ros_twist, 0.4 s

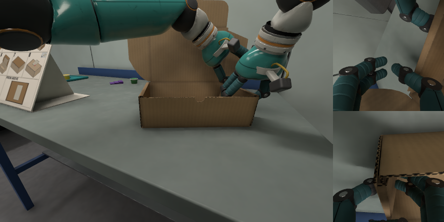R 547 -159 36, 44 5 -89, -9 100 1, 15, tips 0 -14 143, 12 19 144, -12 16 145. L 618 -191 100, 16 -78 -61, -14 59 -79, 6, tips 0 13 144, 12 -10 146, -12 -9 146. Base. Head 4 22. Camera 195 6 154, 93 6 -38, 6 -100 0

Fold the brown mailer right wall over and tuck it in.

right_twist: {linear: {x: 0.000, y: 0.000, z: 0.000}, angular: {x: 0.00, y: 0.00, z: 0.00}}
right_gripper: {position: 0.000}
right_thumb: {thumb_x: 0.000, thumb_y: 0.000, thumb_z: 0.000}
right_index: {index_x: 0.000, index_y: 0.000, index_z: 0.000}
right_middle: {middle_x: 0.000, middle_y: 0.000, middle_z: 0.000}
left_twist: {linear: {x: -0.001, y: 0.015, z: -0.036}, angular: {x: -0.02, y: 0.00, z: 0.00}}
left_gripper: {position: 0.000}
left_thumb: {thumb_x: 0.000, thumb_y: -0.046, thumb_z: -0.021}
left_index: {index_x: 0.000, index_y: 0.031, index_z: -0.015}
left_middle: {middle_x: 0.000, middle_y: 0.031, middle_z: -0.014}
cmd_vel: {linear: {x: 0.000, y: 0.000}, angular: {z: 0.000}}
head: {pan: 0.00, tilt: 0.00}
